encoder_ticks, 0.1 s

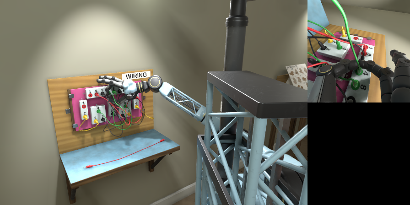R joints -85 101 122 80 -76 46 -37, -572 694 1052, -98 0 -21, -21 -14 97, 0, tips 0 -11 157, 30 97 175, 0 5 161, -30 95 176. Torso joints 334. Base. Camera -307 -419 1342, -1 96 -29, 100 0 -1
1085,3199,3440,2962,1183,2575,1632,0,0,-11,157,30,97,175,0,5,161,-30,95,176,334,0,0,2048

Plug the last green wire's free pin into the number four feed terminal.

1088,3199,3445,2960,1187,2580,1628,0,0,4,148,30,94,176,0,-19,142,-30,95,176,334,0,0,2048
